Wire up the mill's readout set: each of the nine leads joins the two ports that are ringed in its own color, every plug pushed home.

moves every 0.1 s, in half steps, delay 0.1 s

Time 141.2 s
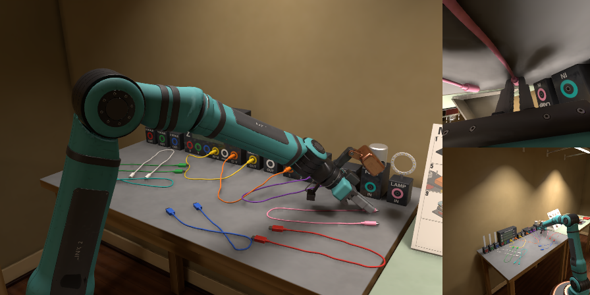C520 R598638504576564491511500599010

hold
R498472500
R500448500500498502500
R505422497500488508500
R509416496501474516500
R515430495499460522500
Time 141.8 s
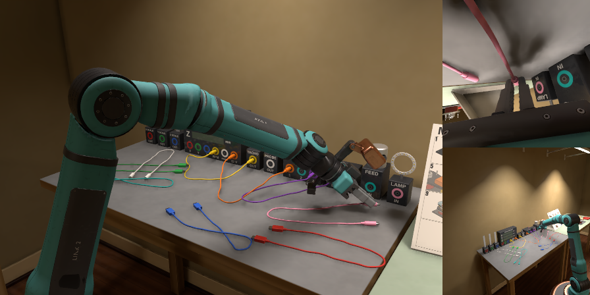C520 R598630504575566494508500600010

R519450496499452522500
R521468498498446518500
R523478499499442512500
R523486499501440506500
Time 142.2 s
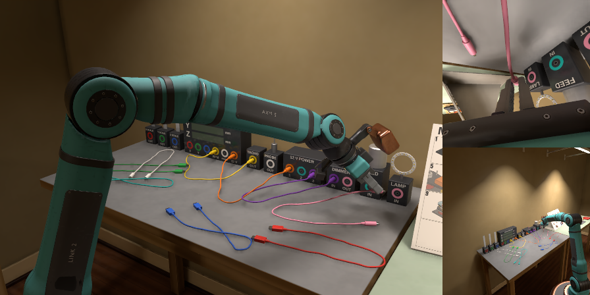C520 R602623503565575512481501598010

R521492496502438502500
R521498496502438498500
R519502496506438493500
R519508498511440488500
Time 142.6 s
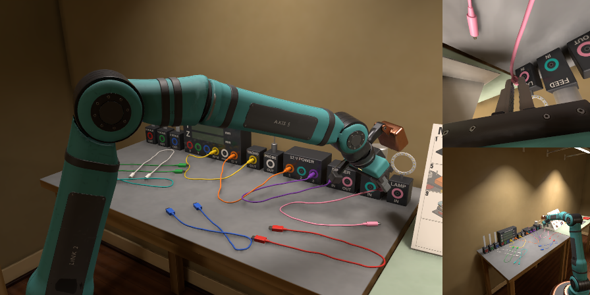C520 R606622502556576533449500586010

R521514498514444483500
R527528510516452481500
R532540523516462483500
R530544531513476488500
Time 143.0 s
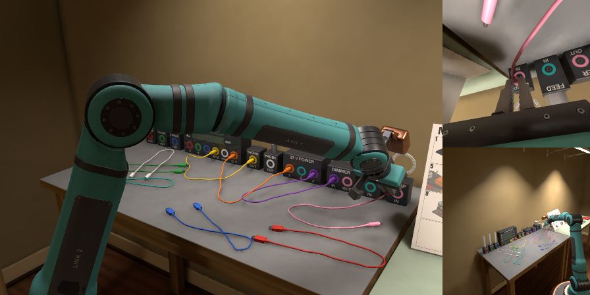C520 R610625503548568555425500566010

R524538532
R512520521
R504508511
hold
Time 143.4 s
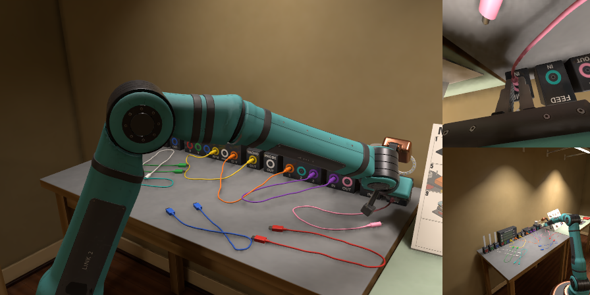C520 R614631507546564561420500560010

hold
hold
hold
R497496503
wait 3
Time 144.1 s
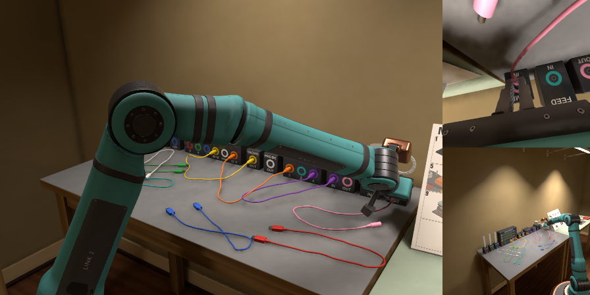C520 R614632508546564561420500560010

hold
R498494502
R500490502
R501490504498500502500
R503492507
R504496509
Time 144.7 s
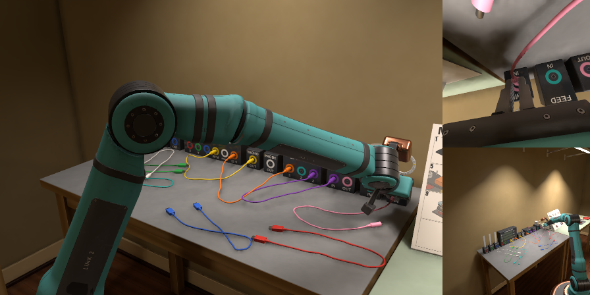C520 R614631508546565561420500560010

R506496511
R506496511
R506496511
R504498509
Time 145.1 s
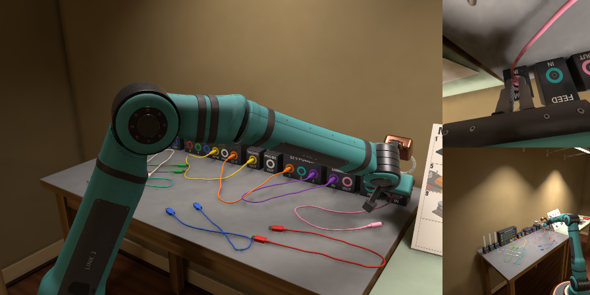C520 R616631510546565561420500561010

R506498509
R506496511
R507496514
R507496514502500498500
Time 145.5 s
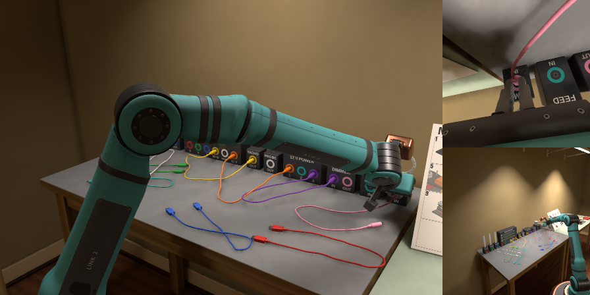C520 R617631511546566560420500561010

R509496516
R507496514
hold
hold
R501496506
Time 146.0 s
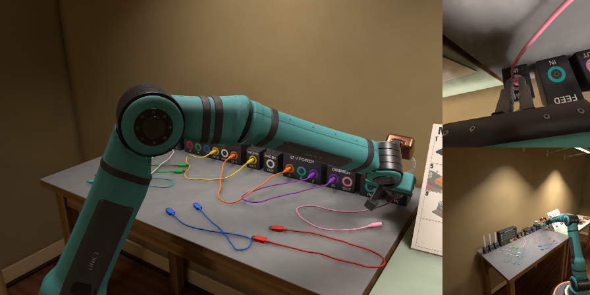C520 R617631511545566560420500560010

R498498502503500497511
R496498501
hold
R497496497
hold
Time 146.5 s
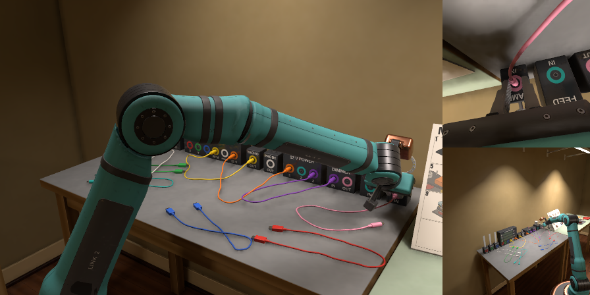C520 R617631512546565561420500560021

R498496498500500500500
hold
hold
hold
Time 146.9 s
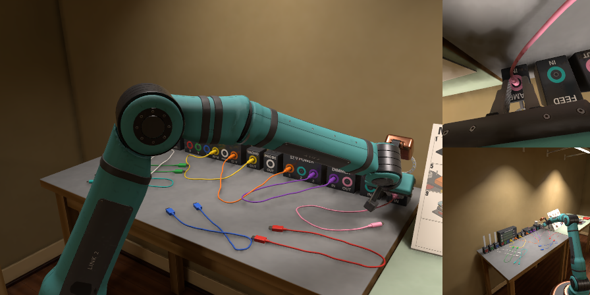C520 R617631512546565561420500560021

R488480487
R475462472500502500500
R454444449498514502500
R435440433498530502507
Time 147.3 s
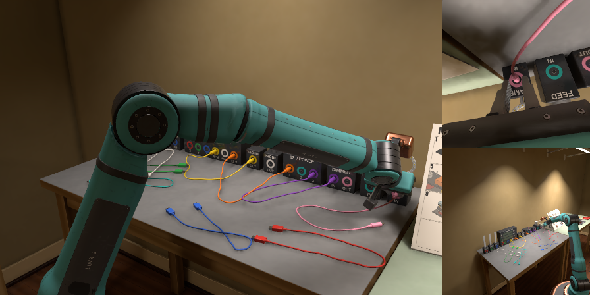C520 R614627508547565560421500562021

R422452426495548503500
R418470425495558505500
R421486430494560507500
R428494436495558505500
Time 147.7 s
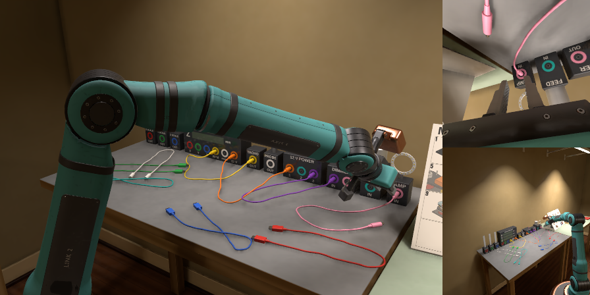C520 R601621496560568543443499582028

R433496439495554505500
R440498446497548505500
R449502452497542503500
R470514467498530502500
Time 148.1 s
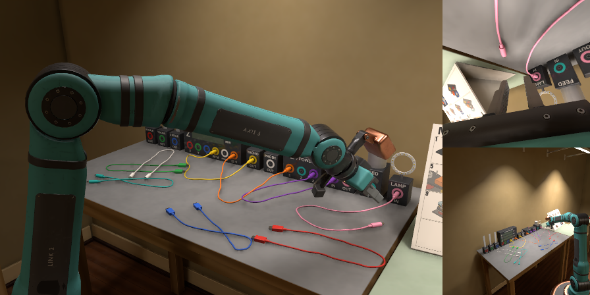C520 R591621486567570523468499595028

R487524483498518502500
R499522496
hold
hold
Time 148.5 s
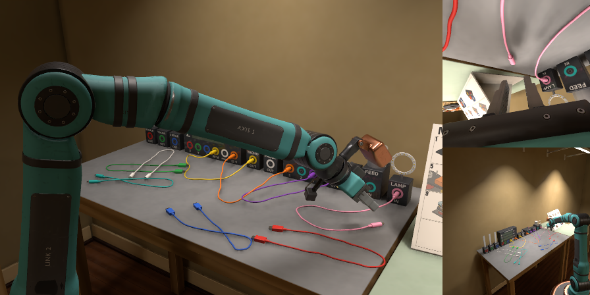C520 R590625484569571517476500597028

hold
R506512501
R514528501500502500500
R522548501500504500500
R524556501
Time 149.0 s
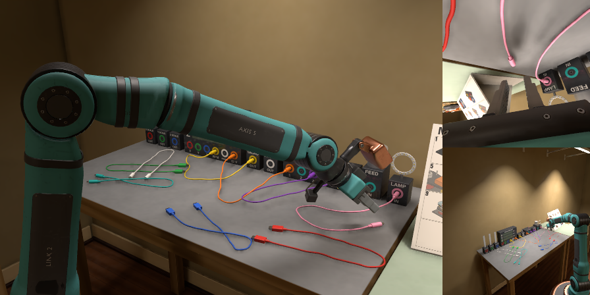C520 R591626484569571517476500597028

R518554502
R510546502
R504532501
R502518500
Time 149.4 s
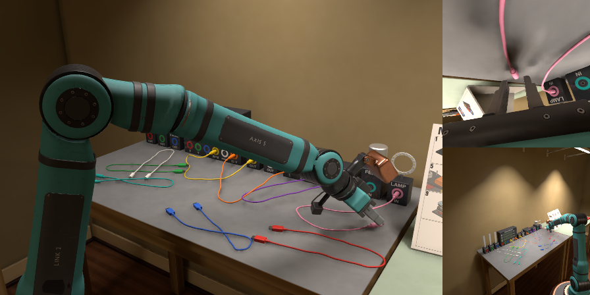C520 R595636485569571516477500597028

R500506500
hold
hold
R498498500500500500472
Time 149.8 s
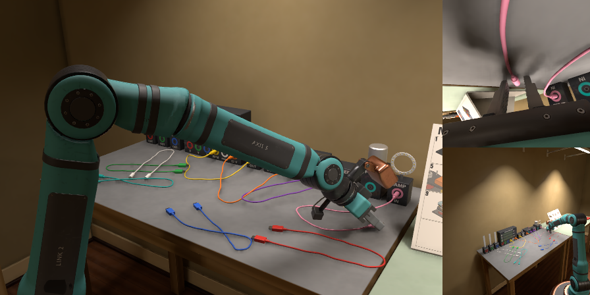C520 R595638485569571516477500597028

hold
hold
hold
hold
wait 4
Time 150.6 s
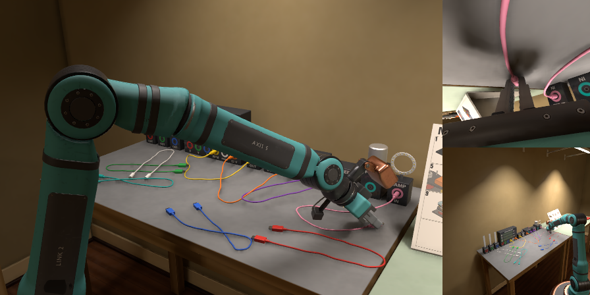C520 R595638484569571516477500597010

hold
R498474500
R497448503500498500500
R488416528500486498500
R475404558500470500500
R464420591500454500500
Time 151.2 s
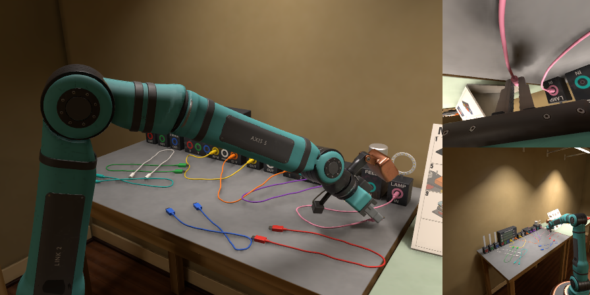C520 R594630487568571518474500596010

R455446613502442500500
R450476630502432500500
R444496646502424500500
R451518643502428500500
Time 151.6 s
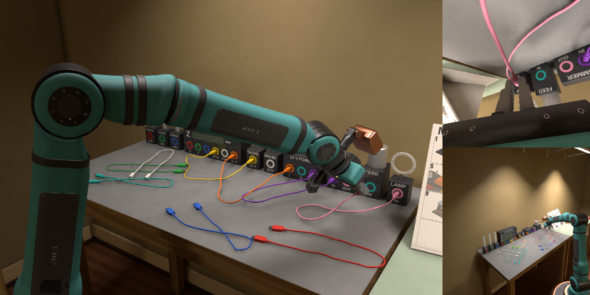C520 R588622502560571536449501586010

R472538629502442500500
R493550601502462500500
R510548570502480500500
R514536542
